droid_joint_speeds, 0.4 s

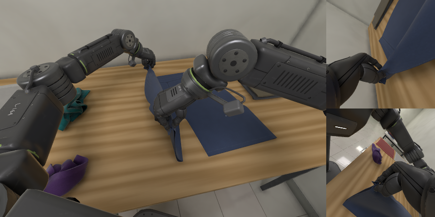R joints 88 25 -74 118 107 -69 -18, 329 55 1006, 0 0 -100, -35 94 0, 1, tips 12 27 104, 18 40 105, 2 41 106, -11 39 102, -23 40 92. L joints 79 35 -77 56 87 -51 -42, 712 240 885, 24 19 -95, -61 79 1, 0, tips 15 -39 103, 17 -52 105, 2 -44 107, -10 -41 103, -24 -43 91. Torso joints 650. Base. Head 14 50. Camera 129 19 1316, 62 15 -77, 24 -97 0

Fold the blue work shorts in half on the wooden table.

[-0.02, 0.04, 0.01, 0.00, 0.02, 0.00, -0.04, 1.00, 0.000, 0.000, 0.000, 0.000, 0.000, 0.000, 0.000, 0.000, 0.000, 0.000, 0.000, 0.000, 0.000, 0.000, 0.000, 0.01, -0.04, -0.01, -0.04, -0.01, 0.00, 0.01, 1.00, 0.000, 0.000, 0.000, 0.000, 0.000, 0.000, 0.000, 0.000, 0.000, 0.000, 0.000, 0.000, 0.000, 0.000, 0.000, 0.000, 0.040, -0.082, 0.001, 0.00, 0.00]
